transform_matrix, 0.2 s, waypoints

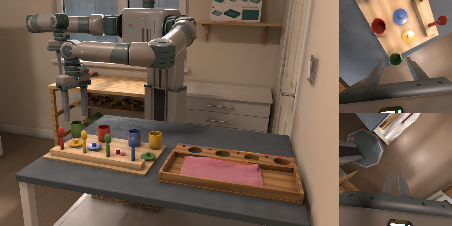R 416 -265 188, 1 0 -100, 87 -49 0, 16. L 649 89 99, 0 0 -100, 100 -5 0, 74. Base. Camera 1456 1061 505, -80 -52 -30, -55 83 3
right matrix: 0.486 0.874 0.005 0.416 0.874 -0.486 0.003 -0.265 0.005 0.003 -1.000 0.188; gripper: 0.016
left matrix: 0.046 0.999 0.000 0.649 0.999 -0.046 0.001 0.089 0.001 0.000 -1.000 0.099; gripper: 0.074
base: 0.000 0.000 0.000

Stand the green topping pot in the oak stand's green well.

left matrix: 0.044 0.999 0.002 0.649 0.999 -0.044 0.001 0.089 0.001 0.002 -1.000 0.062
